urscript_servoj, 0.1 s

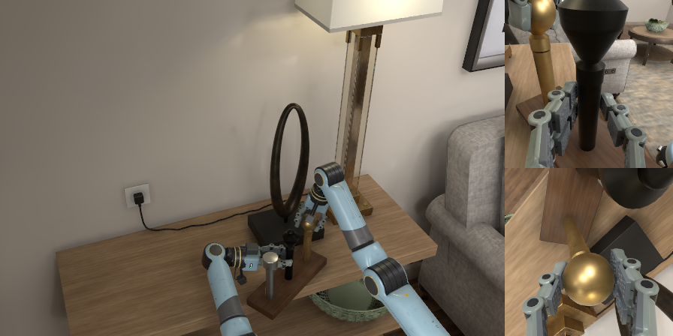R joints 119 -8 30 6 -114 53, 748 -102 937, 25 9 -96, 63 74 24, 47. L joints 98 -5 27 81 -101 -76, 697 -13 870, -24 -96 -16, -97 24 -1, 25. Torso joints 92. Camera -428 570 2100, 75 -31 -58, -38 -93 1
servoj([2.0780, -0.1405, 0.5248, 0.1114, -1.9824, 0.9242]) # right
rq_move(141) # right
servoj([1.7175, -0.0908, 0.4718, 1.4132, -1.7713, -1.3263]) # left
rq_move(193) # left
set_torso([0.092])

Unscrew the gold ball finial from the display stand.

servoj([2.0818, -0.1437, 0.5165, 0.1057, -1.9839, 0.9244]) # right
rq_move(164) # right
servoj([1.7106, -0.0912, 0.4857, 1.4236, -1.7720, -1.3232]) # left
rq_move(255) # left
